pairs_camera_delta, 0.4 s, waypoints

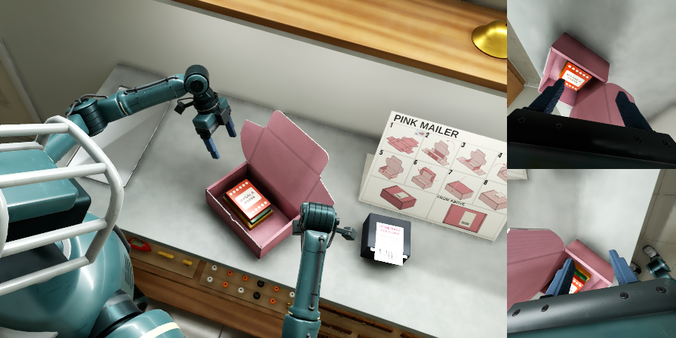R 135 167 1135, -1 30 95, -1 95 -30, 58. L -84 -72 1254, 29 74 61, 45 -66 60, 86. Base. Camera 1186, 7 -54 -84

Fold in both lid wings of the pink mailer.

R: position x=+21 y=-2 z=-22 rotation rx=+1.7 ry=-4.8 rz=+45.9 | L: position x=+14 y=-66 z=+10 rotation rx=-11.3 ry=+0.8 rz=-16.9 | base forward=+0 left=+0 turn_left=+0.0
